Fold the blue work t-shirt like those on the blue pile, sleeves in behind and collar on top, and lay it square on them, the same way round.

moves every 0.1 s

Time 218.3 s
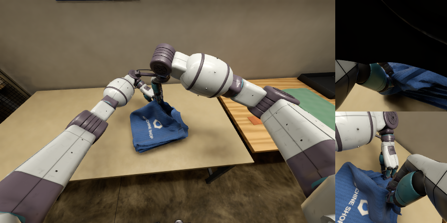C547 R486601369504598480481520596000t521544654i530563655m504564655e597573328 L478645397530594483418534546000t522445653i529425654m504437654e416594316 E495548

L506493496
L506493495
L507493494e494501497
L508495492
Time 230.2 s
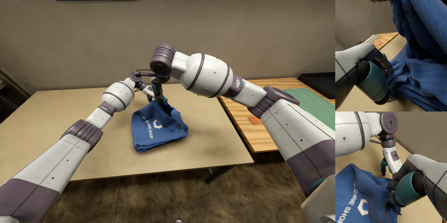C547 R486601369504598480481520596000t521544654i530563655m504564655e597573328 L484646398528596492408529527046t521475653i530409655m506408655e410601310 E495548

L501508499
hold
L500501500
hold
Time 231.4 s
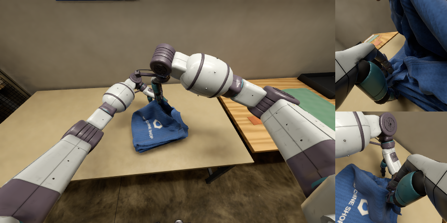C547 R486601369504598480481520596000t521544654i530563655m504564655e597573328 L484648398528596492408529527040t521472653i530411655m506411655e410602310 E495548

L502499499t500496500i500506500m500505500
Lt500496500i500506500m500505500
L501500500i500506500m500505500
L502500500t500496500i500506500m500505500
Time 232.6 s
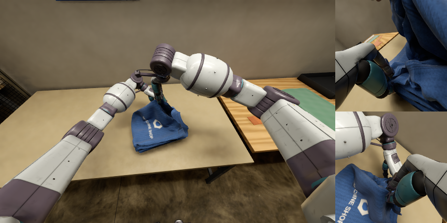C547 R486601369504598480481520596000t521544654i530563655m504564655e597573328 L486647397528596492408529527006t522458653i530432656m506430655e411603309 E495548

Lt500495500i500503499m500506499
Lt499494500m500506500
Lt499494500m500505500
Lt500492499m500505499
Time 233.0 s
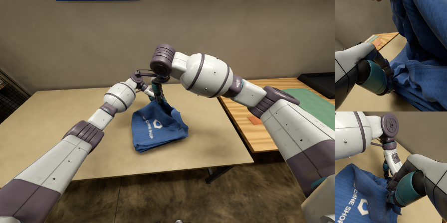C547 R486601369504598480481520596000t521544654i530563655m504564655e597573328 L487647397528596492408529527001t522455654i530432656m506435656e411602310 E495548

Lt500493498i499506498m500503498
Lt501488496i499511497m500506497
Lt502478492i499518494m501509496
Lt503467486i499524490m501513494
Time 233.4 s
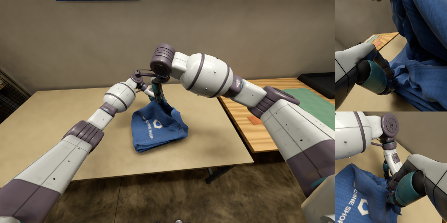C547 R486601369504598480481520596000t521544654i530563655m504564655e597573328 L487647397528596492408529527000t522454654i530433656m506436655e411602310 E495548

Lt504464484i498526489m501513493
hold
L501500500t504464484
L502499500e498497501
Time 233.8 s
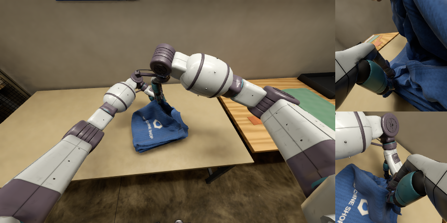C547 R486601369504598480481520596000t521544654i530563655m504564655e597573328 L487646397528596492408529527000t523452654i532435656m505440653e411602310 E495548

L503497500
L505494501
L508494501499499500500
L509495501499498500500
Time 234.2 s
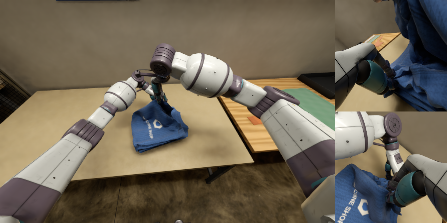C547 R486601369504598480481520596000t521544654i530563655m504564655e597573328 L489644398528596492408529526000t523452654i532434656m505440653e411601311 E495548

L509497500500497501500
L508498500501496501500
L509498501501496501500
L509498501500496501500
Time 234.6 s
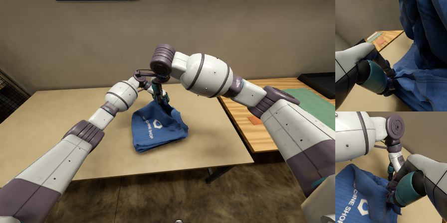C547 R486601369504598480481520596000t521544654i530563655m504564655e598573328 L492644398527596494406527522000t523452654i532434656m505440653e411602310 E495548

L508499501500497501500
L505500500500498501500
hold
hold
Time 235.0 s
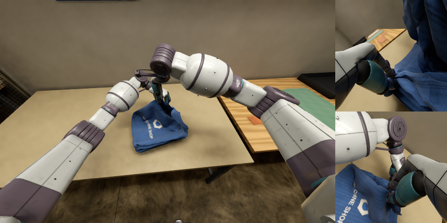C547 R486601369504598480481520596000t521544654i530563655m504564655e597573328 L495643398525597494405526519000t523452654i532434656m505440653e412603310 E495548

L500501500
hold
hold
hold
L502500500
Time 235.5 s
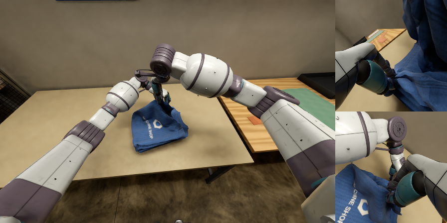C547 R486601369504598480481520596000t521544654i530563655m504564655e597573328 L495643398526597494405526519000t523452654i532434656m505440653e412603310 E495548

L505501499501499500500
L508502499501498500500
L508503498500497500500
L508504498500498500500
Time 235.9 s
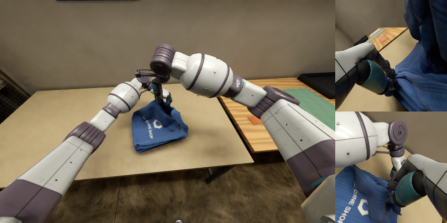C547 R486601369504598480481520596000t521544654i530563655m504564655e597573328 L498644398526597496405526516000t523452654i532434656m505440653e412604309 E495548

L507506498
L505507499
L503507499
L502507499
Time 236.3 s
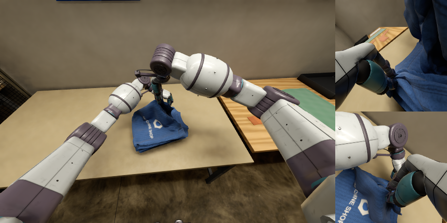C547 R486602369504598480481520596000t521544654i530563655m504564655e598573329 L500645398526597496405526516000t523452654i532434656m505440653e413605309 E495548

hold
hold
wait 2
L500501501
hold
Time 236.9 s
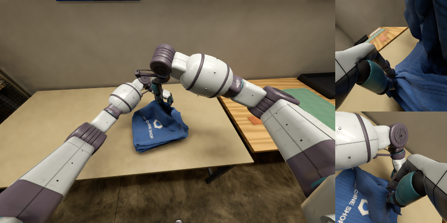C547 R486602369504598480481520596000t521544654i530563655m504564655e598573329 L500645398525597496405526516000t523452654i532434656m505440653e413605309 E495548

hold
hold
hold
L500500500
hold
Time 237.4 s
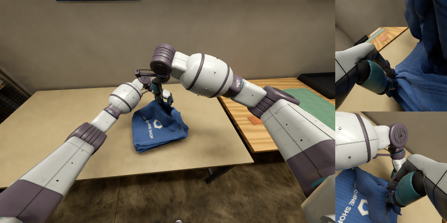C547 R486601369504598480481520596000t521544654i530563655m504564655e597573329 L500645397526597496405526516000t523452654i532434656m505440653e413605309 E495548

hold
hold
Lt503466485i496524489
Lt501476490i497514494m501502498
Lt500496497i498497499m500489501
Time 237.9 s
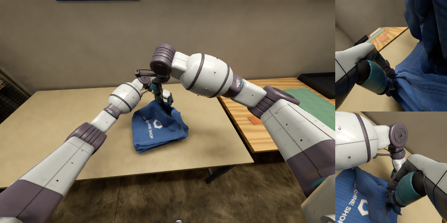C547 R486601369504598480481520596000t521544654i530563655m504564655e597573328 L500645397526597496405526516000t522452654i531433656m506439653e413605309 E495548

Lt499511499i499487500m500482501
Lt499514500i499483500m500482501
Lt499515501i499487498m500486500
Lt500508501i499496499m500495501
